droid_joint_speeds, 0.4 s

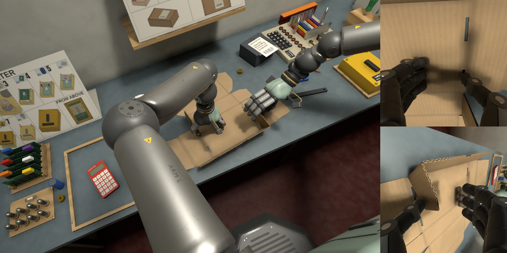R joints 88 43 -119 92 -26 29 51, 532 -87 78, -8 71 -70, -9 69 71, 60, tips 0 -39 145, 23 38 147, 0 38 147, -23 38 146. L joints 86 15 -111 75 -67 2 61, 576 92 20, 0 0 -100, 0 100 0, 55, tips 0 37 145, 23 -36 147, 0 -35 147, -23 -35 147. Torso joints 758. Base. Camera 179 243 763, 51 -11 -85, -38 -92 -11

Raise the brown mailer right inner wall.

[0.04, 0.06, -0.03, 0.04, -0.07, -0.02, -0.04, 0.53, 0.000, 0.000, 0.000, 0.000, 0.000, 0.000, 0.000, 0.000, 0.000, 0.000, 0.000, 0.000, 0.00, 0.00, 0.00, 0.00, 0.00, 0.00, 0.00, 0.56, 0.000, 0.000, 0.000, 0.000, 0.000, 0.000, 0.000, 0.000, 0.000, 0.000, 0.000, 0.000, 0.000, 0.000, 0.000, 0.000]
